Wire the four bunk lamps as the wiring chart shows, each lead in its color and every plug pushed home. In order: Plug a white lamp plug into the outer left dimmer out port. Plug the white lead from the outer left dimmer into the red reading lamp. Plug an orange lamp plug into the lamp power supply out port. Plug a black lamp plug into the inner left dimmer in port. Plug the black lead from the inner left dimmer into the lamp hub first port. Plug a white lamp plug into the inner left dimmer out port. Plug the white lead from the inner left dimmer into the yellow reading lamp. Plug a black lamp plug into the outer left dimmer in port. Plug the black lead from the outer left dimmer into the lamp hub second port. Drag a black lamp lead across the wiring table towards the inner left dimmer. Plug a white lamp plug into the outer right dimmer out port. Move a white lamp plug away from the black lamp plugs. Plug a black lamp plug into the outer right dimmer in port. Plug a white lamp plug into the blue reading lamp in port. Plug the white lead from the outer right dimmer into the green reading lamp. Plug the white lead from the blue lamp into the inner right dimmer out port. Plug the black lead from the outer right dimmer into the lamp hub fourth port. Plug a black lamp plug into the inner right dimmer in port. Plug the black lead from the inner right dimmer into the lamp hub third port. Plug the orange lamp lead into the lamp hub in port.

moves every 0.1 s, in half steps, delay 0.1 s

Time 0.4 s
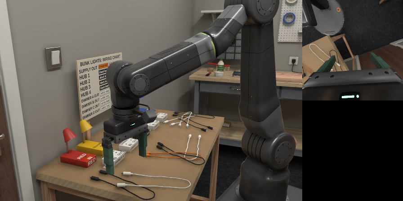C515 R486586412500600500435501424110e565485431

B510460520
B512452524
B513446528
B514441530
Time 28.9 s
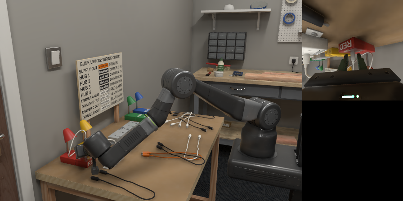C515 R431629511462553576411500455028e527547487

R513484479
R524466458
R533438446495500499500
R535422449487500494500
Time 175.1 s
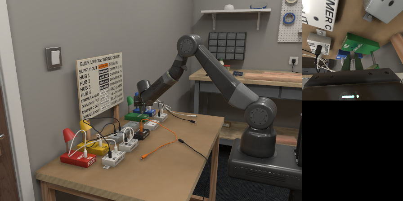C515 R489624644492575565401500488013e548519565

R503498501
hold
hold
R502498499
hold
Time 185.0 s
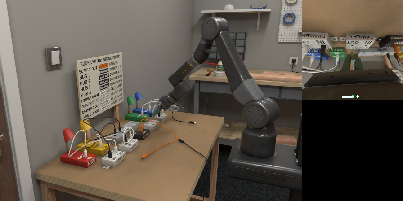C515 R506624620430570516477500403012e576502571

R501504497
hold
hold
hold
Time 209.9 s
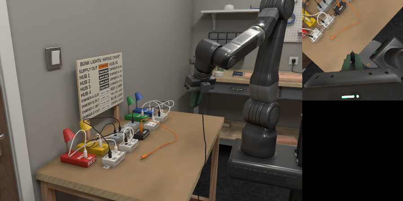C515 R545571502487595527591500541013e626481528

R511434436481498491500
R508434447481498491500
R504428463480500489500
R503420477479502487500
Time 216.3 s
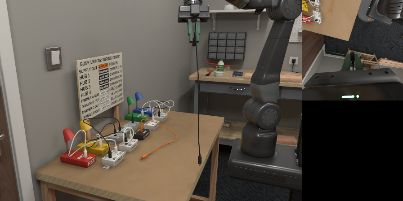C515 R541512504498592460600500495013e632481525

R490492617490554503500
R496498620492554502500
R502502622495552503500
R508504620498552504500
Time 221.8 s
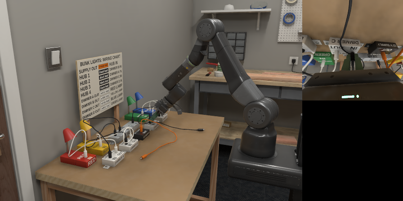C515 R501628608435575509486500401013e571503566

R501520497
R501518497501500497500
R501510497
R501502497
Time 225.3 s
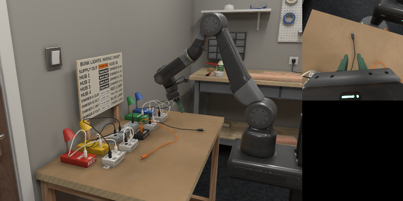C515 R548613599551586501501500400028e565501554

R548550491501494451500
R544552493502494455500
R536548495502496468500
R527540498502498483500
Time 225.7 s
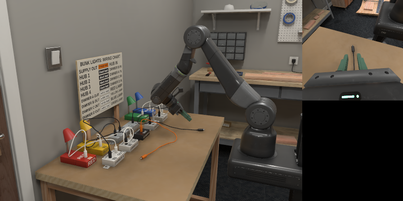C515 R558625598578562504505500400028e550514559

R517526497
hold
R502500499500500500500
hold
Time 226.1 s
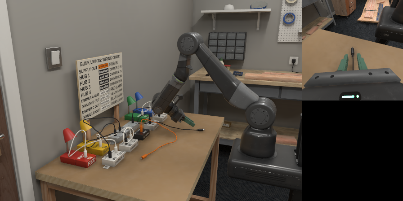C515 R561629597581559505506501400028e548517560

hold
R513504499
R529512502
R539518503
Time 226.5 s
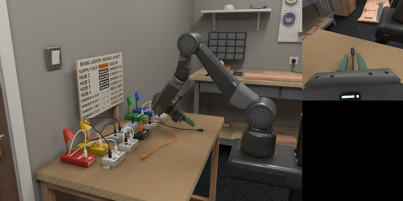C515 R563630597581558505506500400028e548517561

R541522504
R533526501
R523528500
R512520500
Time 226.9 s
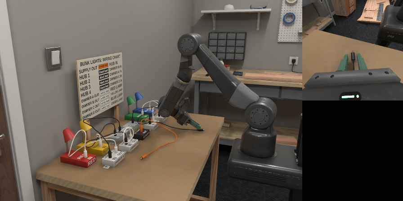C515 R570635598581558505506500400028e548519564

hold
R501500497
R501500497500498500473
hold
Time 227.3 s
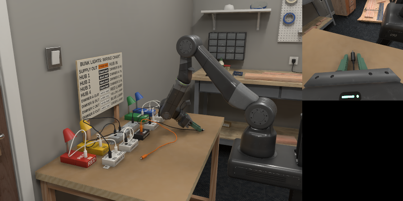C515 R571638598581558505506500400028e547520565

R502498499
hold
hold
hold
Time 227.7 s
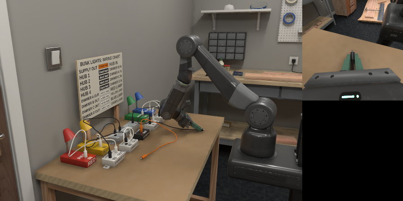C515 R571638598581558505506500400012e547520565

hold
hold
R496472500500502504500
R487444501499502510500
R466424501500502523500
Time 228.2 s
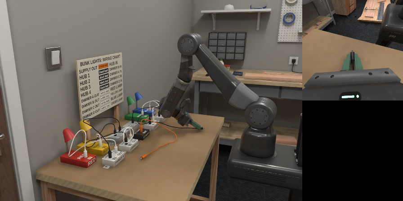C515 R570633599580560505506500400012e549518564

R442414504501502537500
R420416505500504544500
R405428507499504547500
R392440510499504549500
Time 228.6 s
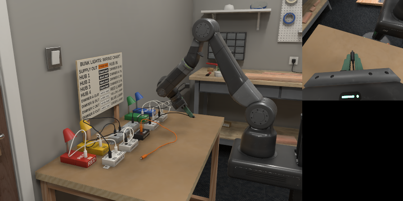C515 R553614600556583503503502400012e566500554

R386448511500504551500
R381458510501504553500
R376468510500504556500
R373476509500504556500
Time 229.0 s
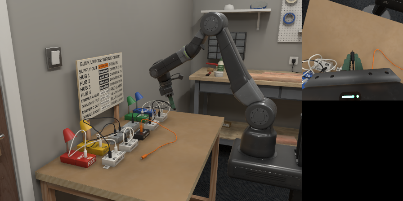C515 R530606602525597502500502400012e571496551

R371484508500506556500
R368494508501506557500
R367506506503504556500
R372522503503504556500
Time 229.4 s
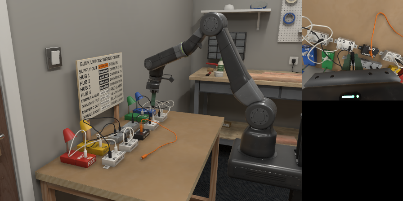C515 R501603604484599502495502400012e571496550

R379540499503504556500
R397558495502504552500
R421572491502504543500
R455570489501502525500
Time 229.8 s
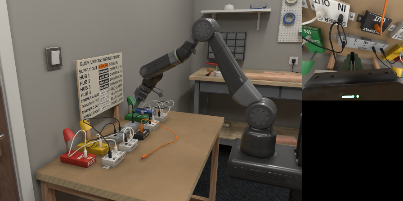C515 R474615603445584505492501400012e560504555

R481558491501502509500
R496538493
R502524496
hold
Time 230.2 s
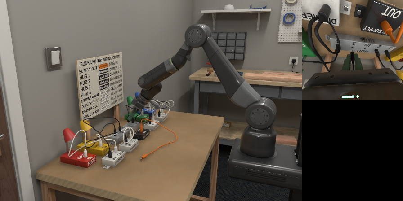C515 R471624602442581506491501400012e555509557

hold
R502500499
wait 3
R502504499
R502508499
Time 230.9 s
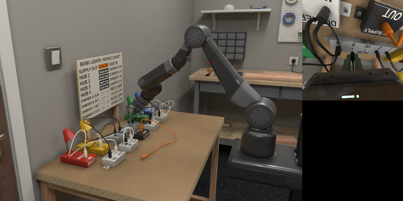C515 R471624602442581506491500400012e555509557

R502510499
R502510499
R502510499
R502510499501500502500
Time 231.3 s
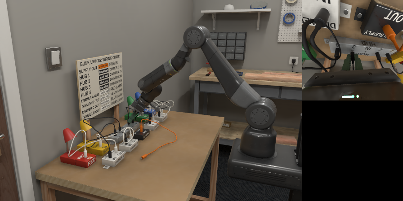C515 R471627602442581506491500400012e554510557

R502514499
R502518499
R502520499499500498500
R502518499
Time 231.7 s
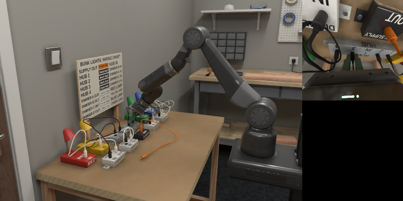C515 R471629602441580506491501400012e553511558

R502508499
R502502499
R502498499
R502496499
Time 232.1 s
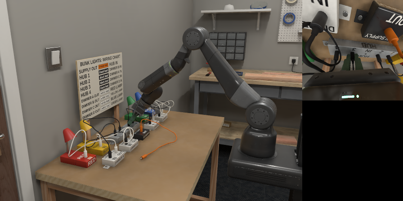C515 R471629602441581506491500400012e553511558

hold
hold
R502496499500500500515
hold
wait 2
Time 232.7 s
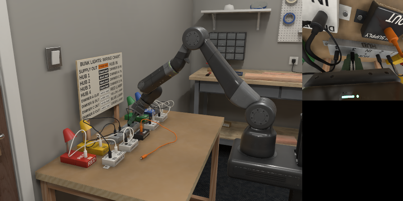C515 R471629602442581505491500400012e553511558

hold
hold
hold
hold
R517478497
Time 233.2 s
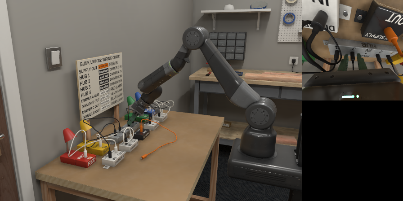C515 R471628602442581505491500400027e553511558

R533452497
R543422494501504497500
R545408490499508494500
R540402481497520488500
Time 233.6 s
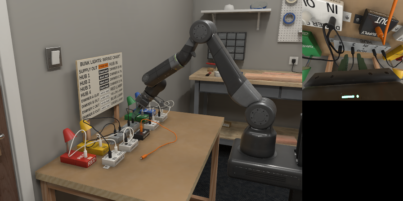C515 R478616601443582507489500401027e561504555

R534406475496532477500
R528416465493540472500
R528428461490544471500
R527442454488546472500
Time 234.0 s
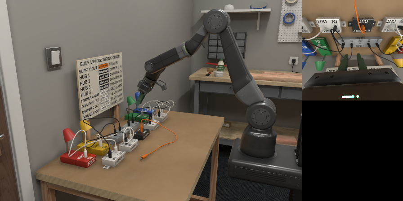C515 R485597595460591514465499406027e572494544

R525452451486546471500
R524464449484544472500
R523472447480544474500
R521480444477546476500
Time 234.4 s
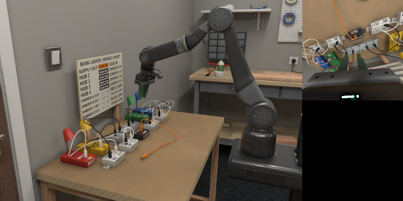C515 R491587583487598512432500426027e574492537

R520486442476546479500
R519494441475544480500
R519498441474544483500
R517502442470544485500
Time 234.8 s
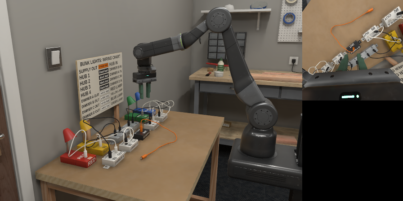C515 R495585571503600495411500454027e572493536

R516506440470544488500
R514514441469546490500
R513518439468546493500
R511524440468544498500
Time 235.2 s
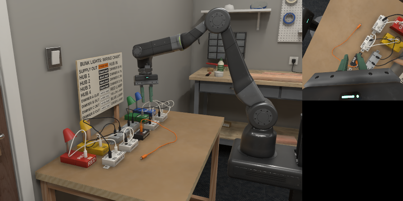C515 R498587559505597474402501482027e571493536

R511528440468544500500
R510534441469544502500
R509540444468544505500
R507550445469544506500
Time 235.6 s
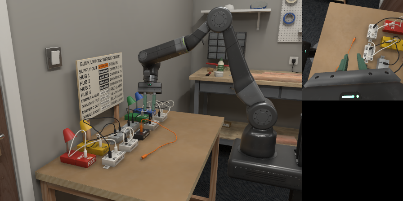C515 R500594546493588453401500516027e573492537

R505560446471544510500
R504572447471544514500
R502582452473542513500
R500590461479536512500
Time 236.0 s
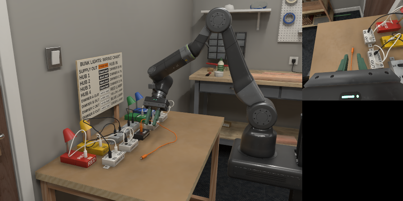C515 R500609534468574441412500548027e573493539

R498594469485526511500
R498578480492514507500
R498556489
R501528495
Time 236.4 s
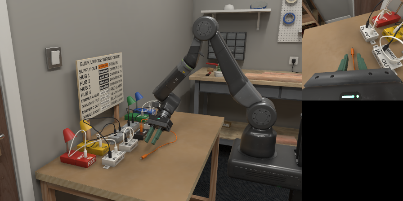C515 R499628528454566440421501561027e559502545

hold
R503500501
hold
hold
hold
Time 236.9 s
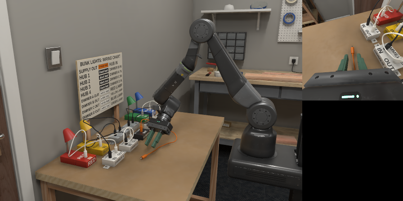C515 R499629528454566441421500561027e558503546

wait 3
R493508488
R483516475
R477522469
R480524470
R485526479
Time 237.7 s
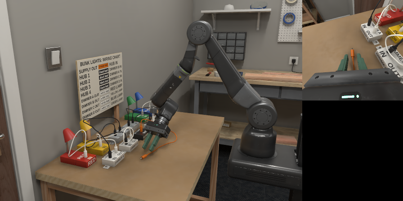C515 R495633523454566440421500561027e552507543

R490526487
R497518495
hold
hold
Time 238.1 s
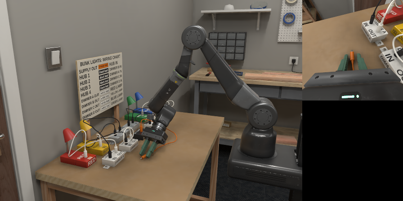C515 R493638521454566440421500561027e549510543

R503498501500500500473
R502498499
R502498499
hold
hold
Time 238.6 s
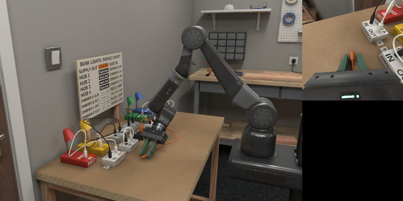C515 R493638521454566441421500561024e549510543

hold
hold
hold
R501474502503498501500
R500446507506496499500
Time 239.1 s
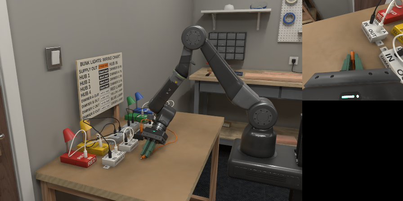C515 R493636521455566441421500561013e551508543

R497422518516486495500
R490410531528478493500
R482410545538472489500
R478416557542470489500
